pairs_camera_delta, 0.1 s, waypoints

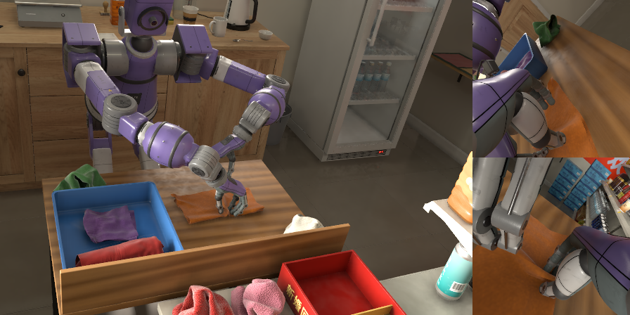R -26 157 1496, -14 84 53, 92 -9 39, 17, tips 15 26 125, 21 57 126, 4 58 126, -13 63 121. L -53 55 1538, -7 93 35, 91 -8 40, 49, tips 15 -15 124, 21 -79 125, 4 -79 125, -13 -80 121. Base. Camera 927, 16 -84 -52

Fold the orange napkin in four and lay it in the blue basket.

R: position x=+0 y=+3 z=+2 rotation rx=+0.2 ry=+0.1 rz=-0.2 grip=-10 thumb thumb_x=+0 thumb_y=+7 thumb_z=+0 index index_x=+0 index_y=-5 index_z=+0 middle middle_x=+0 middle_y=-4 middle_z=+0 ring ring_x=+0 ring_y=-3 ring_z=+0 | L: position x=+0 y=+0 z=+0 rotation rx=+0.0 ry=-0.1 rz=+0.1 grip=-1 thumb thumb_x=+0 thumb_y=+0 thumb_z=+0 index index_x=+0 index_y=+0 index_z=+0 middle middle_x=+0 middle_y=+0 middle_z=+0 ring ring_x=+0 ring_y=+1 ring_z=+0 | base forward=+0 left=-1 turn_left=+0.0
